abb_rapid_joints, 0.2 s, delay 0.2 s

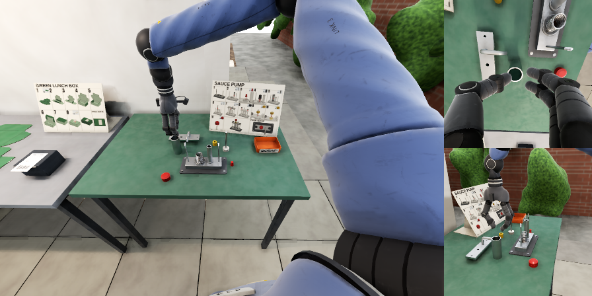R joints 120 19 -120 96 -67 26 6, 804 -45 159, 0 0 -100, -93 37 0, 27, tips 0 -24 173, 15 26 176, -15 26 176. Torso joints 605. Camera 136 -33 607, 69 -26 -67, -36 -93 0
MoveAbsJ [119.8,18.6,-120.5,95.6,-67.0,25.7,6.2], vmax, fine, tool0;
g_MoveTo 27.4;
Set_thumb [0.0,-24.0,173.5];
Set_index [15.2,25.7,176.2];
Set_middle [-15.2,26.2,176.1];
Set_torso [604.7];

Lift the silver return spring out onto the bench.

MoveAbsJ [123.4,25.7,-119.1,106.8,-68.4,25.6,9.6], vmax, fine, tool0;
g_MoveTo 47.8;
Set_thumb [0.0,-36.2,176.7];
Set_index [15.2,34.8,178.3];
Set_middle [-15.2,34.1,178.6];
